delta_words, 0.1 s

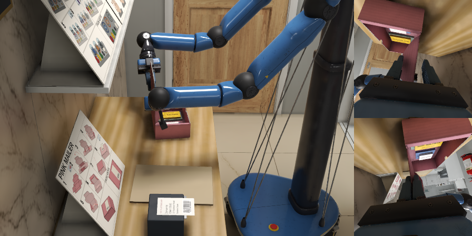R -98 917 1694, 15 62 -77, 98 0 19, 8. L -74 919 1536, -8 62 78, -99 0 -11, 50. Base. Camera 1061, 0 53 85, 100 -1 0

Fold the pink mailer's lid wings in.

R near 1 tipaway 0 close 8 L left 3 up 1 away 7 tipaway 0 close 1 B500500500
